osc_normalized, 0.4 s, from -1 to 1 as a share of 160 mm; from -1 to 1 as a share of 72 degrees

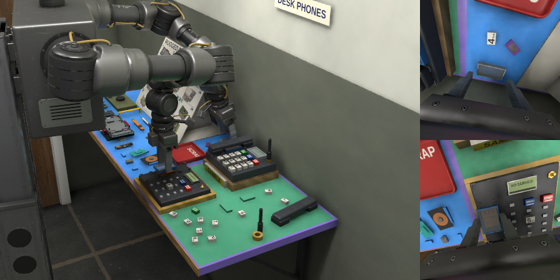R 321 59 60, 0 0 -100, 20 -98 0, 43. L 587 234 43, 28 5 -96, -18 98 -1, 74. Base. Camera 28 -1367 881, 26 85 -45, 96 -30 0

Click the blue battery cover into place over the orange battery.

[0.000, 0.001, -0.079, 0.000, 0.000, 0.000, 0.39, 0.000, 0.000, 0.000, 0.000, 0.000, 0.000, -0.34, 0.000, 0.000, 0.000]
